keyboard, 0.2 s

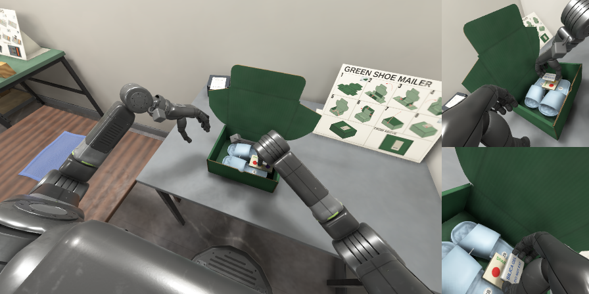R 152 555 382, 1 100 1, 35 -1 94, 50, tips 15 15 124, 21 80 125, 4 80 125, -13 79 121, -28 76 109. L -84 456 413, 26 96 -13, -80 14 -58, 57, tips 15 -11 124, 21 -83 125, 4 -83 125, -13 -83 122, -28 -85 109. Base. Head 20 51. Camera 624, -1 79 61, 100 1 0

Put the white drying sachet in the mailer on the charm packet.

R> f13 w1 x14
